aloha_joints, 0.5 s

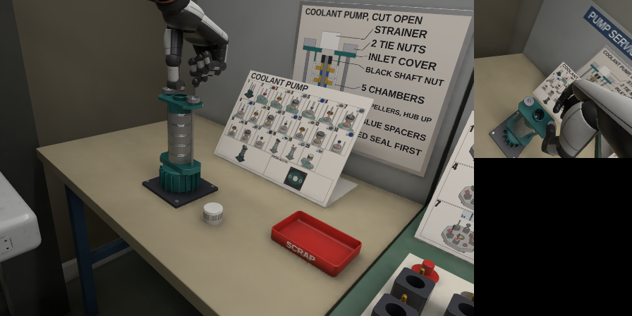R joints 26 -9 117 18 54 -72, 533 -115 273, 1 -1 -100, 97 25 1, 17, tips 24 40 155, 24 94 156, 9 62 105, -14 57 94, -31 56 85. Torso joints 437. Base. Camera 46 -711 457, 68 61 -41, 69 -72 7
[0.447, -0.162, 2.048, 0.315, 0.935, -1.253, 0.12, 0.024, 0.040, 0.155, 0.024, 0.094, 0.156, 0.009, 0.062, 0.105, -0.014, 0.057, 0.094, -0.031, 0.056, 0.085, 0.437, 0.000, 0.000, 0.000]

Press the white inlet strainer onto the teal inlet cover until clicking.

[0.513, -0.070, 1.998, 0.379, 1.067, -1.583, 0.12, 0.024, 0.039, 0.155, 0.024, 0.094, 0.156, 0.009, 0.062, 0.105, -0.014, 0.057, 0.093, -0.030, 0.056, 0.085, 0.437, 0.000, 0.000, 0.000]
